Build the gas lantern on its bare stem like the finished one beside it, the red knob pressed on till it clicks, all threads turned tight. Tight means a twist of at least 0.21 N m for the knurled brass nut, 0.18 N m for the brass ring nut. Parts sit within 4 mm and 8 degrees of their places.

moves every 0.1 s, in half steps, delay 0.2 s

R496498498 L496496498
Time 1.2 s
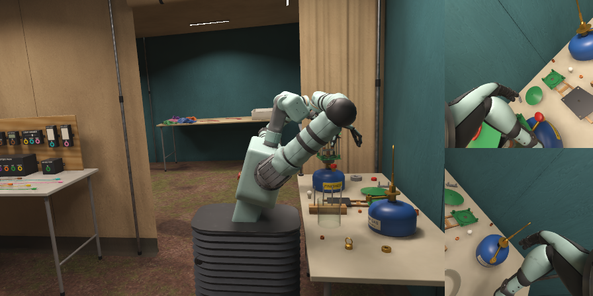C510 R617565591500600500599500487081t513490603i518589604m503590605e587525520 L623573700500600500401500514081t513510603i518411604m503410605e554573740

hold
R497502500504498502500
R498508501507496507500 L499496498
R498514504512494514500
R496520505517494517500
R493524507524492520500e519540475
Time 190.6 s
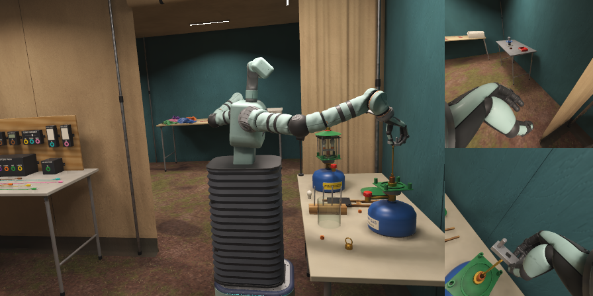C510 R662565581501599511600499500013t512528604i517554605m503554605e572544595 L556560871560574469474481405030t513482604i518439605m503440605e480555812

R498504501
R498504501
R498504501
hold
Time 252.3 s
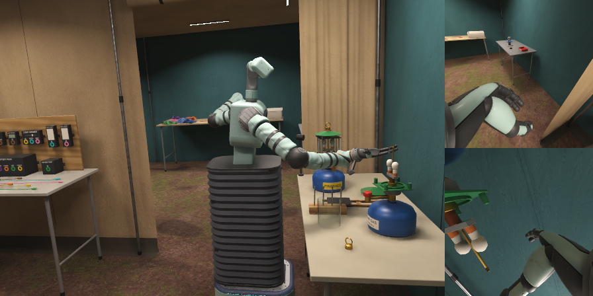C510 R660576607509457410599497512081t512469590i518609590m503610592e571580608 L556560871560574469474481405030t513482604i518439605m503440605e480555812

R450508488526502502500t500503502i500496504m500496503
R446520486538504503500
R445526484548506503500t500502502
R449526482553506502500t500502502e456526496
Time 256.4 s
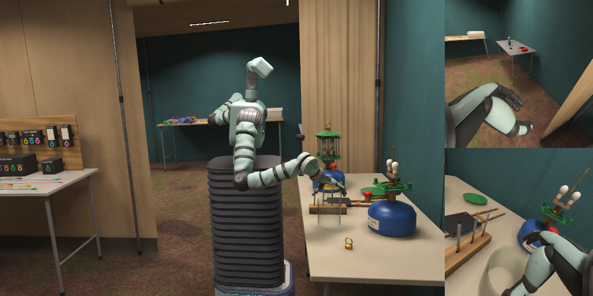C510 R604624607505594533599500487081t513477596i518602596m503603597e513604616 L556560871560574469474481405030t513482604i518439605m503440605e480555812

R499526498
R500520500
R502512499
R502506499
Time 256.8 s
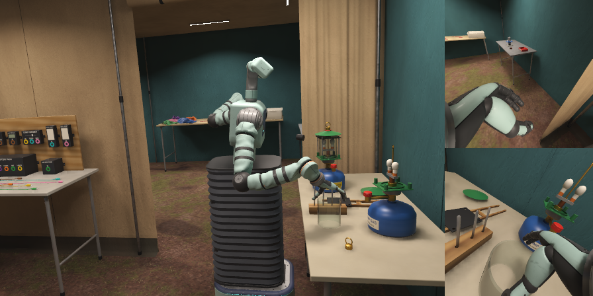C510 R604629607504595532599500487081t513477596i518602596m503603597e513605618 L556560871560574469474481405030t513482604i518439605m503440605e480555812

hold
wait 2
Rt500504503i500495503m500494503
Rt500505503
Ri500496503m500495503
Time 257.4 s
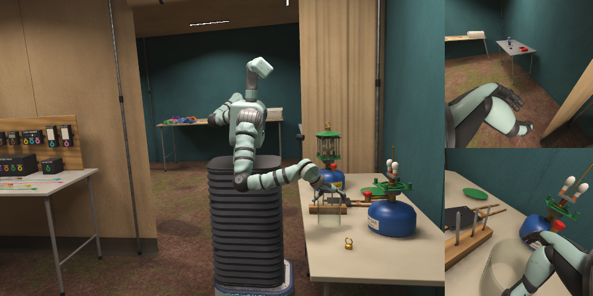C510 R604630607504595532599500487081t513477596i518602596m503603597e513606618 L556560871560574469474481405030t513482604i518439605m503440605e480555812

Ri500496502m500496503
Rt500501501i500496503m500496503
Rt500502501i500496503m500496503
Ri500496503m500495503
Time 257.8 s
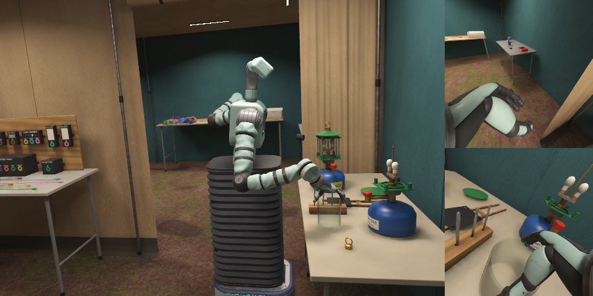C510 R604630607504595532599500487081t513482599i517596600m504596602e513606618 L556560871560574469474481405030t513482604i518439605m503440605e480555812

Rt500503501i500500499m500495502
Rt500501500i500500499m500494501
Rt500499500i500498501m500499500
Rt500506502i500490504m500498500
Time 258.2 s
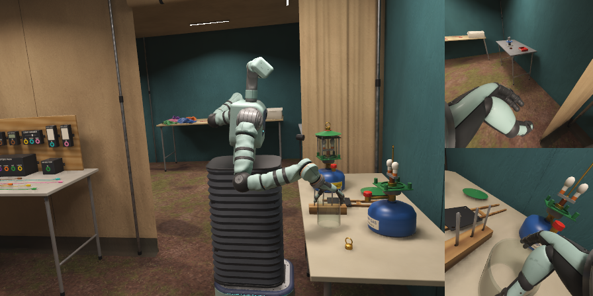C510 R604630607505595532599500487081t513483600i518595602m504591605e513606618 L556560871560574469474481405030t513482604i518439605m503440605e480555812

Rt500514505i500486505m500496501
Rt500520505i499485504m500494501
R502502499i499485504m500494501
R503492498t499518504m500494501
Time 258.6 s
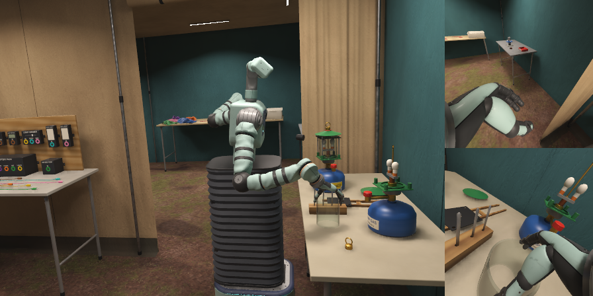C510 R604630607505595532599500487081t513484600i518592603m503590605e513605618 L555560871560574469474481405030t513482604i518439605m503440605e480555812

R506470498m500492501e506494488
R510444498503496500500i499484505e514482471
R517420496507488500500e522466448
R523404494507482500500e535452432
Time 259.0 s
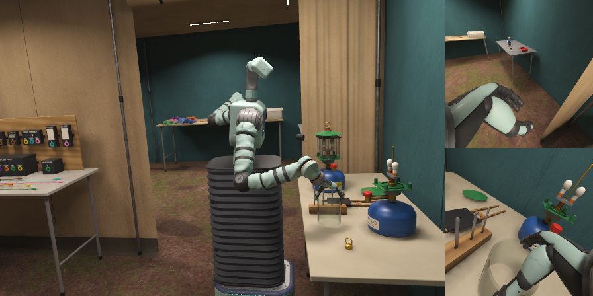C510 R605624607504594533599500488081t513486601i518593603m503591605e514604615 L556560871560574469474481405030t513482604i518439605m503440605e480555812

R529394492508478501500e546440426
R533390492508476501500
R536388492505478504500
R536388492502482506500e560416443
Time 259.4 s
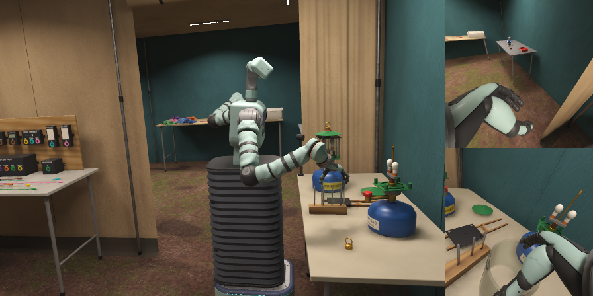C510 R611601605497592538600501504081t513486601i518593603m503591605e524590599 L556560871560574469474481405030t513482604i518439605m503440605e480555812

R536390492499486506500e563416454
R539390493497490507500e561412462
R541390493495494506500
R546392492493500505500
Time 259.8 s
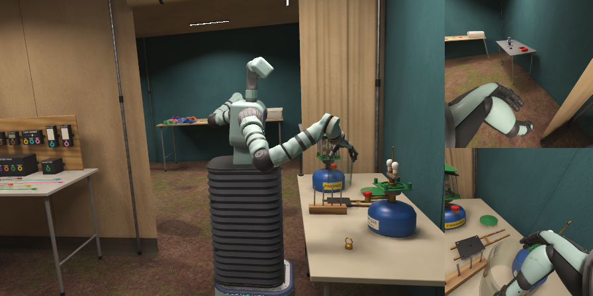C510 R619577603488592537599507516081t513486601i518593603m503591605e538571588 L556560871560574469474481405030t513482604i518439605m503440605e480555812

R549396490492506503500
R555398488493512500500t499514503i498483505m502491501e567430505
R561404487493516497500
R570412481494520495500
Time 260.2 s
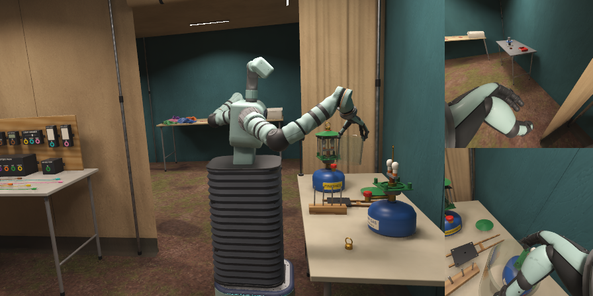C510 R630555601486594533599511512081t513486601i518593603m503591605e552551586 L556560871560574469474481405030t513482604i518439605m503440605e480555812

R576418476494524492500
R582434470496524491500
R586454459499524488500
R581480458499522488500
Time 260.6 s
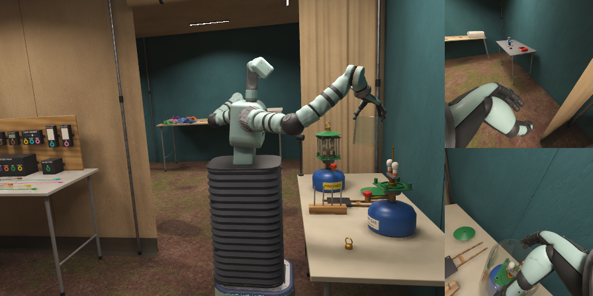C510 R646538595495595531600507495081t513486601i518593603m504591605e569538592 L556560871560574469474481405030t513482604i518439605m503440605e480555812

R565504464500518490500
R543516475500512493500
R521518488
R507514495
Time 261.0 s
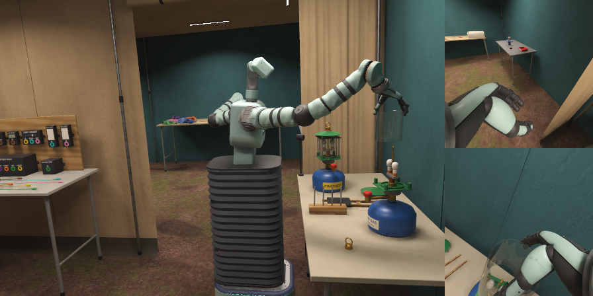C510 R661537587504594533598502482081t513486601i518593603m504591605e579533600 L556560871560574469474481405030t513482604i518439605m503440605e480555812

R502508499
hold
hold
hold
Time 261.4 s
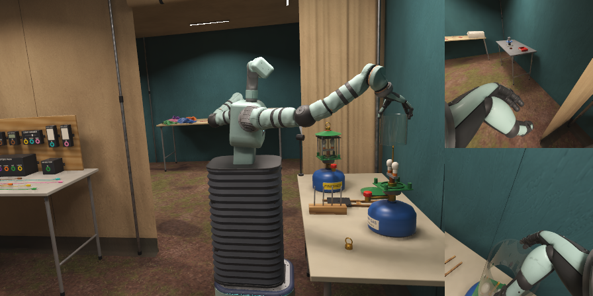C510 R662540586505595532598501482081t513486601i518593603m504591605e579535600 L556560871560574469474481405030t513482604i518439605m503440605e480555812

hold
hold
R494494502
hold
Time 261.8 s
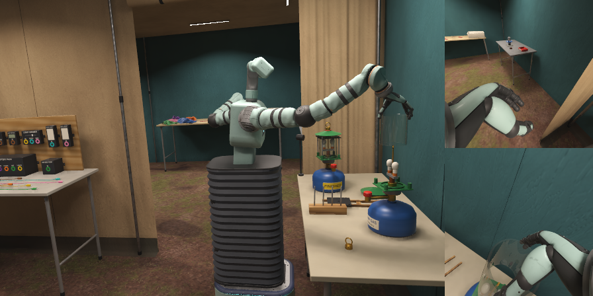C510 R663540586505595532598501482081t513486601i518593603m504591605e579535600 L556560871560574469474481405030t513482604i518439605m503440605e480555812

R497494502
hold
hold
R497508500500500497500
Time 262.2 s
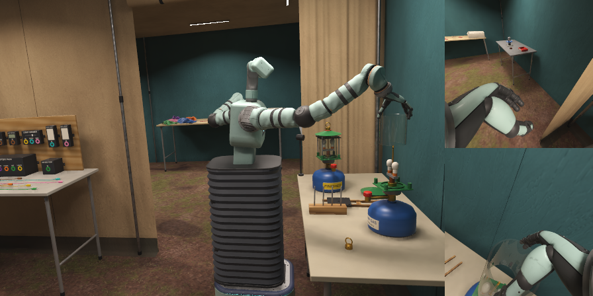C510 R662539586505595532598501482081t513486601i518593603m504591605e579535600 L556560871560574469474481405030t513482604i518439605m503440605e480555812

R499524498502500496500
R499538498
R497550500
R497560500
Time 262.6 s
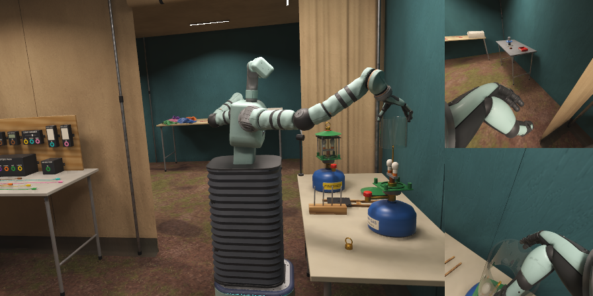C510 R662545586507594533598499482081t513486601i518593603m504591605e577540598 L556560871560574469474481405030t513482604i518439605m503440605e480555812

R498564501
R498566501
R498568501
R498566501
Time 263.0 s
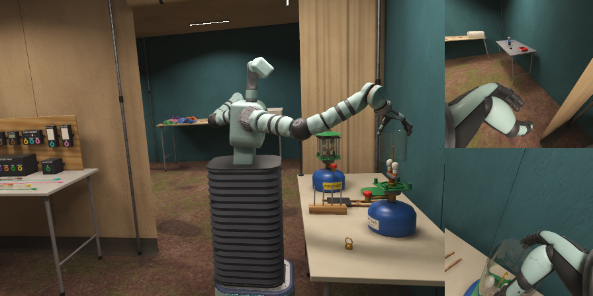C510 R662560586507594533598499482081t513486601i518593603m504591605e574550596 L556560871560574469474481405030t513482604i518439605m503440605e480555812

R498564501t499513503
R497556500
R497542500
R498526501
